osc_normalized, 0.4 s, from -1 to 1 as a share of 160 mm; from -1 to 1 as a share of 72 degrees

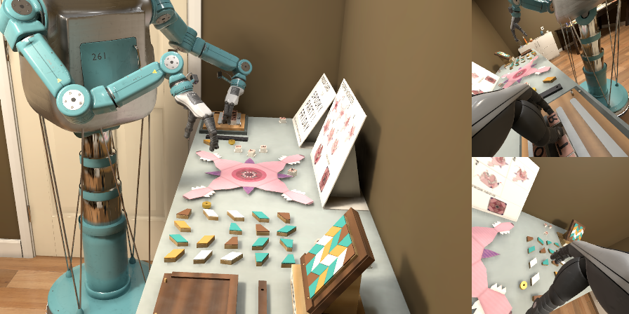R 478 51 197, 0 0 -100, 100 0 0, 96, tips 15 -12 123, 21 106 124, 4 106 125. L 48 561 42, -18 -18 -97, -69 72 -1, 15, tips 15 -26 124, 15 -68 125, 7 -44 64. Base. Camera 1551 -892 733, -65 66 -38, 70 71 3

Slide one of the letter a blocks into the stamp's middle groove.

[0.000, 0.000, 0.000, 0.000, 0.000, 0.000, -1.00, 0.000, 0.000, 0.000, 0.000, 0.000, 0.000, 0.000, 0.000, 0.000, -0.004, -0.001, 0.213, 0.000, 0.000, 0.000, 0.67, -0.001, 0.006, 0.000, 0.000, -0.008, 0.000, -0.003, 0.004, 0.032, 0.000, 0.000, 0.000]
